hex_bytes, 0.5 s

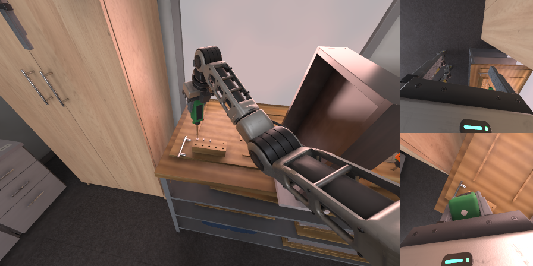R -15 318 515, -18 93 33, 88 -1 48, 42. L -432 80 354, -3 100 1, 38 0 93, 110. Base. Camera 541, 0 66 75, 100 0 0

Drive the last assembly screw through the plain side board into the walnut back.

7F280580A800800800B62800800800800800800000800800800
